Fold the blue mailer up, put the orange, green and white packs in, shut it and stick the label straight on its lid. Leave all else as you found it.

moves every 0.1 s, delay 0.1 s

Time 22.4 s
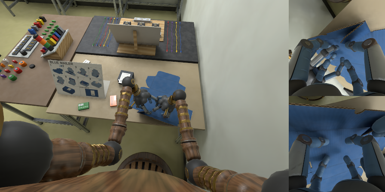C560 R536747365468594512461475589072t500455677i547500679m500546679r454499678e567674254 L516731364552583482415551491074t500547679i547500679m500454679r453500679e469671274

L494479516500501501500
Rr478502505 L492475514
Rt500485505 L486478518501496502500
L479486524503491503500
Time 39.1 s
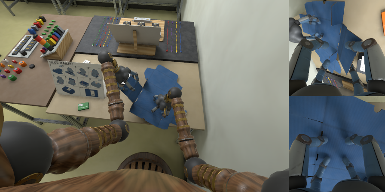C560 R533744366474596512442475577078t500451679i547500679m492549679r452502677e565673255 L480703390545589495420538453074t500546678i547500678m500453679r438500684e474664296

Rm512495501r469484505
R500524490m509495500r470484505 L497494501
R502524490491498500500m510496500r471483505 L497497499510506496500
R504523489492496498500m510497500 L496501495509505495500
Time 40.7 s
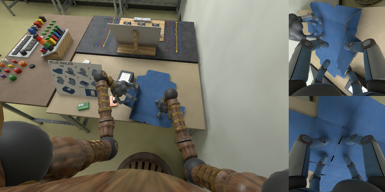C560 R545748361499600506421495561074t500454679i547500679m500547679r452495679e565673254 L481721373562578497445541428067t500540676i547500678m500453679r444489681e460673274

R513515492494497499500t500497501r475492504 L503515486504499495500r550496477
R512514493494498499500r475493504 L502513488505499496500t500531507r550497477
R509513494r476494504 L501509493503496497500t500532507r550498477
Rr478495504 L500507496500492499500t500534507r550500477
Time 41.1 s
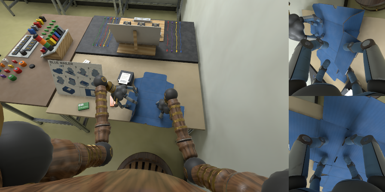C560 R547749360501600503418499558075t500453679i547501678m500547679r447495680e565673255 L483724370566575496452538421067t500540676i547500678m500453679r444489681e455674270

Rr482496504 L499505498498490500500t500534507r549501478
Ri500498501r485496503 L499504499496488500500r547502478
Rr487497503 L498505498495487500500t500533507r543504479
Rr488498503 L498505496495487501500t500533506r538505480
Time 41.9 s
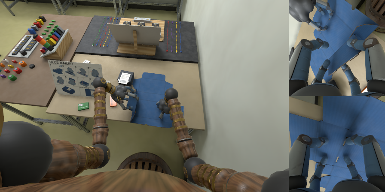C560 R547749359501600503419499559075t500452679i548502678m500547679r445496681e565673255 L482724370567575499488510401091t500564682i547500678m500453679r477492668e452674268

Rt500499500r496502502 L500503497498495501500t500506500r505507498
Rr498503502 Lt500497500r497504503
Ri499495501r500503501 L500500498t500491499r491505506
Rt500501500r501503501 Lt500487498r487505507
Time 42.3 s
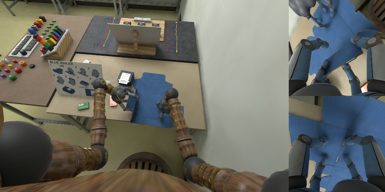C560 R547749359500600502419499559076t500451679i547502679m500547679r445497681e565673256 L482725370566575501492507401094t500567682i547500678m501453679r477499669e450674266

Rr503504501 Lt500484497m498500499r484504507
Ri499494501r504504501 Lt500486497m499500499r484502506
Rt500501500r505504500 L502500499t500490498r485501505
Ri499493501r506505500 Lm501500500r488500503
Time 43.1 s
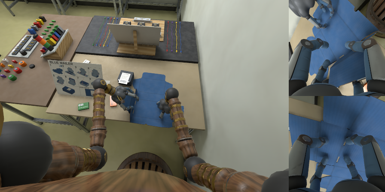C560 R547749359500600501420499559075t500453679i547501679m500547679r449500680e565673256 L482725370566575501492508401075t500547679i547500678m500453678r449501680e449674266

Rr510505499 Lr501498500
Rr509504499
Ri499493500r508504498 L496500500r503499499
Rr508503498 L485502502
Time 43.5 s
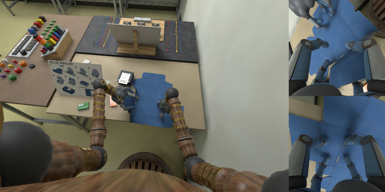C560 R547749359500600500419500559074t500453679i546500679m500547679r457503679e565673256 L481725370566575501492508401075t500547679i547500678m500453678r450500680e449674266

L475504503r504499499e516498513
Rr498498500 L471505504r503500499e520497517
Rr495497501 L471505504e519497520
Ri500494501r494497501 L468505505e517496524
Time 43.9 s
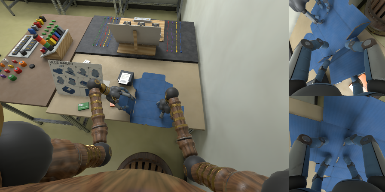C560 R547749359500600500419500559075t500453679i546500679m500547678r457502678e565673257 L469727371567574501492508401075t500547679i547500678m500453678r453500679e456673272

Rr496498501 L467505506e514494527
Ri501494501r497498501 L467504507
Rr497499501 L470504506501502502500
Rm501500501r496498501 L476504505504507503500
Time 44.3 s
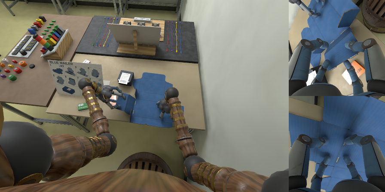C560 R547749359500600500419500559075t500453679i546500679m500547678r455501678e565673256 L453730374566575500490510401075t500547679i547500678m500453678r453500678e459671283

L484503505507512504500
Rr496498501 L491502504508514504500
Rr496499501 L495503502509515504500
Rr496499501 L497502502509516504500
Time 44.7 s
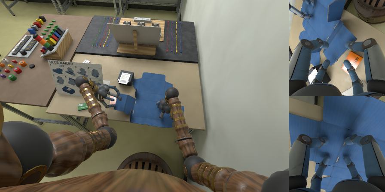C560 R547749359500600500419500559074t500453679i546500679m500547679r454500678e565673256 L449731375563578497471520406075t500547679i547500678m500453678r453500678e458669289

Ri502494501 L497502502509515504500
Rt500501500 L497503502510515504500
Rm502501501 L496503501510515504500
Rr496500501 L496502501509515504500
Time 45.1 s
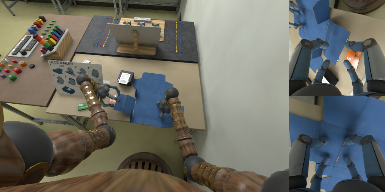C560 R547749359500600500419500559074t500453679i546500679m500547679r453500679e565673256 L447733376557582494448530420075t500547679i547500678m500453678r453500678e457669290

L496503501509515504500
L496504502509515503500
Ri503495501 L496503501507512502500
L498501500504506502500
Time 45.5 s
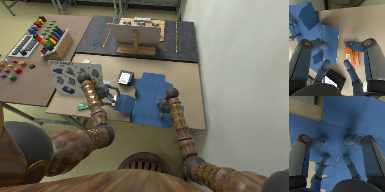C560 R547749359500600500419500559074t500453679i546500679m500547679r453500679e565673256 L445734377552585492431537437075t500547679i547500678m500453678r453500678e456669290

hold
L501499499500500500500
Ri503495502
hold
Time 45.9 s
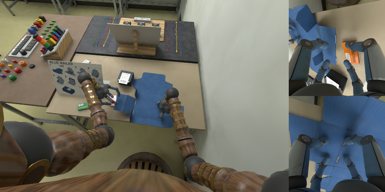C560 R547749359500600500419500559074t500453679i547500679m500547679r453500679e565673256 L444735377552585492430537439075t500547679i547500678m500453678r453500678e456669290

Rr497500502 L504502500500500499500
Rm502501501 L511509501499500496500
Ri504495502 L516513502499500494500
L520512501
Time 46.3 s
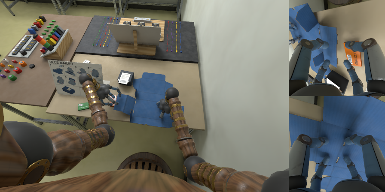C560 R547749359500600501419499559074t500453679i546500679m500547679r453500679e565673256 L448738378556582491432540438075t500547679i547500678m500453678r453500678e456668292

L522507498
R503511496 L524503496501499502500e507504488
L524501496501499505500
L524501495501500509500
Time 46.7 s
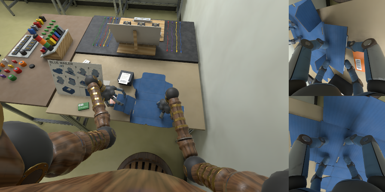C560 R548749359500600501419499559074t500453679i547500679m500547679r453500679e565673256 L458740377554584492431538438075t500547679i547500678m500453678r453500678e458670286

L523500496502500512500
L521500496503500514500
L515500497503500515500
Ri505495501r496501501 L506500498502500515500t500491498i488500497m500512497r512500497
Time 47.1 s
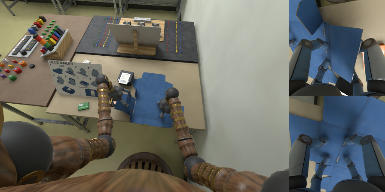C560 R547749359500600501419499559074t500453679i547500679m500547679r453500679e565673256 L466741376532595495424523439075t500547679i547500678m500453678r453500678e457672277

L499500500502500515500t500482494i475500491m500525491r525500491
Rm502501500 L497501500503500517500t500471487i460501480m499540480r540500480
Ri505495502 L497503500503500518500t500473486i460502477m498540477r536500480
Rt500501501 L497504500503500518500t500482491i476502487m498525487r523500488
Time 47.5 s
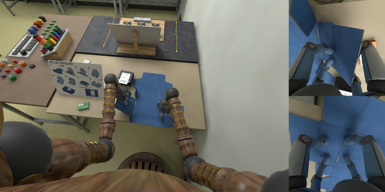C560 R547749359500600501420500559075t500453679i547500678m500547679r453500679e565673256 L464742377508600499420505440011t500518666i513499663m502487663r484501666e457673274

L496505500503500519500t500491498i487501495m499513496r516499493
Rr496500502 L496506499503500519500t500498502i493501500m498506500r510498497
L497507499503500519500t500496499i490501495m498509496r512498493
Rr496499502 L497509499503500520500t500499500i493502497m498505498r508498495
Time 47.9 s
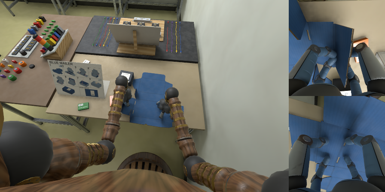C560 R547749359500600500420500559074t500454679i547501679m500548679r453501679e565673257 L462744377484599502421489440010t500517669i513498667m503487666r485502669e459673272

L499510499503500519500t500503502i499502500m497500501r502498498
Rt500499500 L499510498503500517500t500507503i505502503m497494504r496498501
Rm501499501r496498501 L500508498503500515500t500510504i509502505m497489506r493498503
L502504499502500514500t500509504i511502506m498488507r492498504
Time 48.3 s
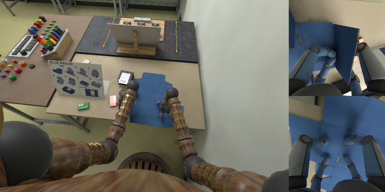C560 R547749359500600500420500559074t500453679i547500679m500547679r453500679e565673257 L462748377458591506427470439025t500525673i519499670m501481670r480501671e462673273

L503501499502500514500t500505502i506502504m498493504r496499502
L504500499502500514500t500502501i504501502m499496502r498499501
Rr496499502 L504499499502500512500t500495499i497500499m499503499r505500498
Lt500494499i495500499m500504499r506500498
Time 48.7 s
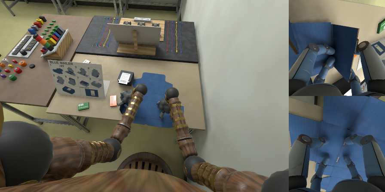C560 R547749359500600500419499559074t500453679i547500679m500547679r453500679e565673256 L463747377443581508433459438028t500527674i521500672m500479672r478500672e466671275

L501500499t500494499i494500499m500505499r507500498
Lt500495498i494500498m500506498r507499497
Lt500495498i494500497m500506497
Lt500499500i498500500m500501500r502499500
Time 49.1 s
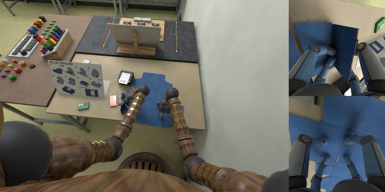C560 R547749359500600501419499559074t500453679i547500679m500547679r453500679e565673256 L463747377443581508433459438020t500522673i518499671m501482671r481501671e466671276

Lt500504503i504501503m499495503r496499503
Ri506496503r496500502 Lt500507504i508501505m499491505r493499504
Lt500507503i510501505m499490505r491499504
Lt500503502i507501504m499494504r495500503
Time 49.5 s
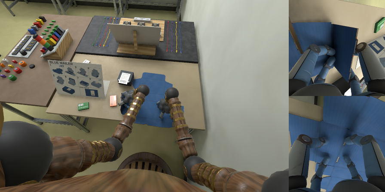C560 R547749359500600501419499559074t500453679i547500679m500547679r453500679e565673256 L462747377443581508433459438030t500527676i522499674m500478674r476500675e466671275

Li505500503m500495503r497500502
Ri506496502r495500501 Lt500501501i505500502r499500501
Rt500500501m501501500 Li505500502m500496502r498500501
Lm500496502
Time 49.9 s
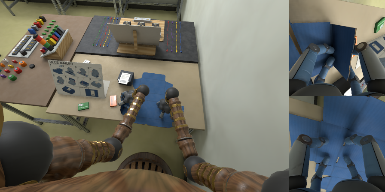C560 R547749359499600501419499559074t500453679i547500679m500547679r453500679e565673256 L462748377443581508433459438035t500529678i525500676m500475676r472500677e466671275

L500496499499500497500i504500502m500496502
R502510496 L500492499499500493500t500500501i504500502m500496502
R502502496 L500490499499500492500r499500501
R502493496501500500500i507496502 L501491499499500492500
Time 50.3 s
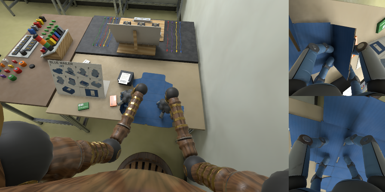C560 R548749358500600500419500559075t500453680i549498680m501548679r450500680e565673256 L463744376451587507429465439039t500530679i528500677m500472678r471500678e464672273

R504486498501505500500t500499500r497499501 L501493499499499494500m500498501
R505483500500510500500t500500499i499502499m499499499r502500499 L501496498499500496500r499500500
R506487500500513500500i495503498m499499500r504500499 L504499499r501500500
R507491500500514499500i495503498 L507500499
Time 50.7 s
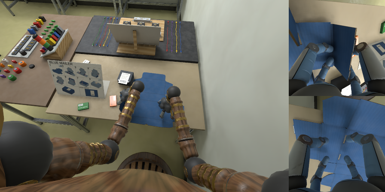C560 R550743358500600501430500571074t500453679i550499679m500547679r451500679e565673255 L464743376456589506427468439039t500530679i529500678m499471678r470500678e462672272

R507493501500515499500i496502499 L511500500500501500500
R507494501500515500500 L513500500500502500500
R505496500500509500500 L515500500
R502498499500503500500 L515500500500502501500
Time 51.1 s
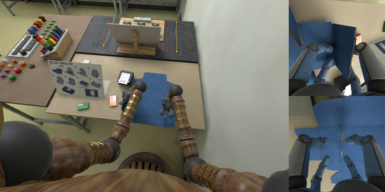C560 R552741359500600500443500582074t500453679i547500679m500547679r452500679e565673255 L469743376456590507426468440039t500530679i529500678m499471678r471500679e464672273

L512500500
L509500500500501499500r500499500
L504499499499501493500t500504500i504500501m501496501r496499500
L499497499497500486500t500511500i512500501m501488501r489499500
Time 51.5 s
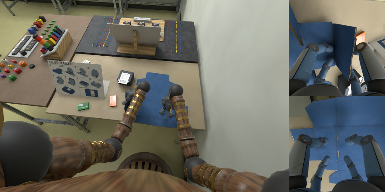C560 R552741359500600500443500582074t500453679i547500679m500547679r452500679e565673255 L473743376462592507423472442042t500531679i530500678m500470678r469500679e465672274

L496497500496500482500t500516500i517500501m500483501r484500500
L496498500496500482500t500513500i515500500m500484500r485500500
L496499500497500482500t500508500i512500500m500490500r488500500
L497499500497500482500i507500500m500496500r495500500
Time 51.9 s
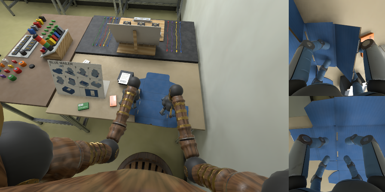C560 R552741359500600500443500582074t500453679i547500679m500547679r452500679e565673255 L473743377485599502418489443073t500546679i546500678m500454679r454500679e461672273

L496499500496500482500i502500500r499500500
L496500500496500481500i499500500e500499505
L496501500497500481500e501499506
L497502499497500482500
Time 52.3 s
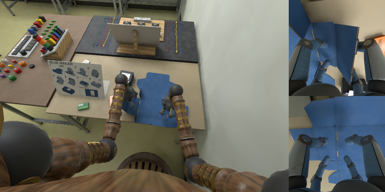C560 R552741359500600500443500582074t500453679i547500679m500547679r452500679e565673255 L473743377516599497418512443075t500547679i548500678m500453679r452500678e459672274

L497502499497500483500
L499502499497500485500
L500501500498500490500
hold
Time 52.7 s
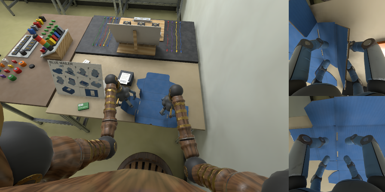C560 R552741359500600500443500582074t500453679i547500679m500547679r452500679e565673254 L473744377534594494422525443075t500547679i547500678m500453679r453500678e460672277

L500499499
L500499498
hold
hold
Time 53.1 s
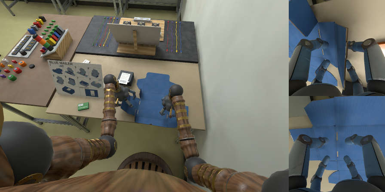C560 R552741359500600500443500582074t500453679i547500679m500547679r452500679e565673255 L473744377534594494422524443075t500547679i547500678m500453679r453500678e459672277

L500499499
L499499498
hold
L500499499
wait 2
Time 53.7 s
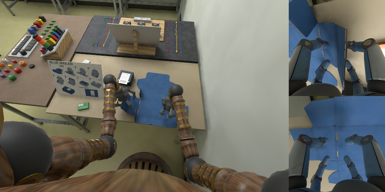C560 R552741359500600500443500582074t500453679i547500679m500547679r452500679e565673255 L472743377534594494422524443075t500547679i547500678m500453679r453500678e459672277

L492489500
L485477501
L485468501
R500498497501500501500 L489463499
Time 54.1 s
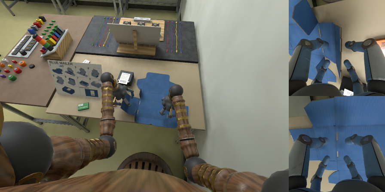C560 R552741359500600500443500582074t500453679i547500679m500547679r452500679e565673254 L468735377534594494422525443075t500547679i547500678m500453679r453500678e459672278

R502492485503497506500 L495459497
R504486471506493512500 L502459495
R505484464508492514500 L520469490499499500500
R506484463508492515500 L538482485499499499500
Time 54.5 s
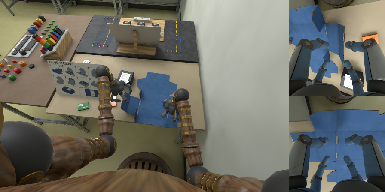C560 R553736349486599507438485577074t500453679i547500679m500547679r452500679e569675239 L470719375534594494422525442075t500547679i547500678m500453679r453500678e459672277

R506484465507492515500 L547492483
R505485466507492515500 L550497484500499498500
R505490468509492515500e507495458 L551500484
R506495470511493514500 L551501484499499498500
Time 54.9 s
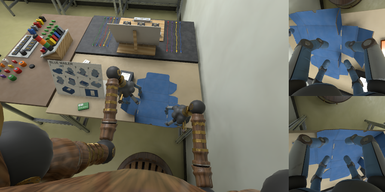C560 R555730335464592516435463566074t500453679i547500679m500547679r452500679e572673220 L491717369535594495423525441075t500547679i547500678m500453679r453500678e457673271

R506500473512494513500 L550504484499499498500
R505506476513495513500 L546510485500499498500
R504513479513496512500 L536526489
R504518483512497510500 L525541493
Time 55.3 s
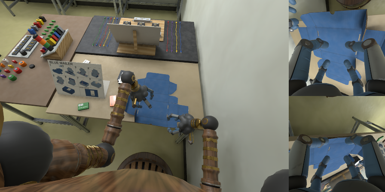C560 R556733325444578529440438550074t500453679i547500679m500547679r452500679e572670204 L512725364536593494424526440075t500547679i547500678m500453679r453500678e457674269

R501525493507499506500 L513550496
R499528504 L503550499
R497522514 L499541500
R497513518 L498530500
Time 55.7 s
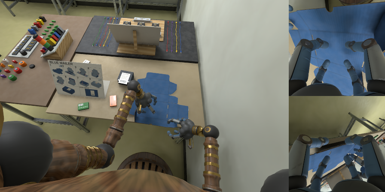C560 R556742327441574532442433547074t500453679i547500679m500547679r452500679e572670205 L514743363537593494425526440075t500547679i547500678m500453679r453500678e457674268

R499505512 L498522499
L499517498
R500500499 L500515498
L500514499m500501500
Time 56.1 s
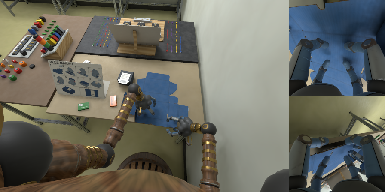C560 R556744331441574532442434547074t500453679i547500679m500547679r452500679e573671210 L514748364535593494425525439070t500542676i547500678m500453679r455496677e457674270

Lt500502502i495500499m500506499r502504501
Lt500499501i490500497m500511497r507504499
Lt500497500i488500496m500512496r509504498
Lt500499501i493500498m500507497r505504499
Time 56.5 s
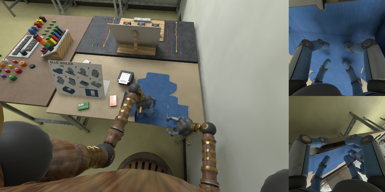C560 R556744331441574532442434547074t500453679i547500679m500547679r452500679e572671210 L513748364534594494424524439057t500538674i539500676m500462677r461498675e457674270

R500499501 Lt500503503i500500501m500499500r499502501
L502509500t500507504i504500502m500495502r495502503
R500500501 Lt500508504i505500502m500494502r494501503
Lt500509505i505500502m500495502r493501504
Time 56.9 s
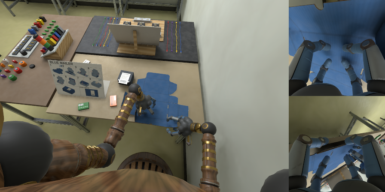C560 R556744331441574532442434547074t500453679i547500679m500547679r452500679e573671210 L514748364535593494424524439057t500536674i540500677m500460677r464499675e458673270

L501510499501500497500i504500501m500496501r492501504
Li503500501m500497501
R500496502 L501510499t500509504i503500500m500497500r491500503
R501490505
